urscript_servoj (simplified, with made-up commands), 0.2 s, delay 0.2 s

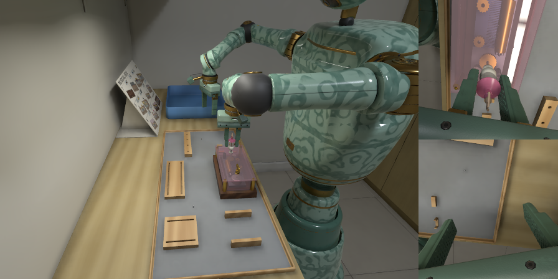R joints 113 68 -123 119 111 -85 54, 399 -334 139, 0 0 -100, 34 -94 0, 88. L joints 95 1 -105 102 111 -90 32, 346 -60 116, 0 1 -100, 99 -11 0, 26. Torso joints 339. Base. Camera 528 703 570, -11 -86 -49, -99 11 3
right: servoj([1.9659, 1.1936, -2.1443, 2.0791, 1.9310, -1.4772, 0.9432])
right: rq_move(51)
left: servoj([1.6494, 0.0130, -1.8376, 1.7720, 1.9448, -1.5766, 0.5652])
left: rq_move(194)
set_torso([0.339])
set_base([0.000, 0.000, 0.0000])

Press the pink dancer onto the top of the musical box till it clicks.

left: servoj([1.6272, 0.0101, -1.8492, 1.7615, 1.9173, -1.5651, 0.5600])
left: rq_move(218)
set_base([0.000, 0.000, 0.0002])
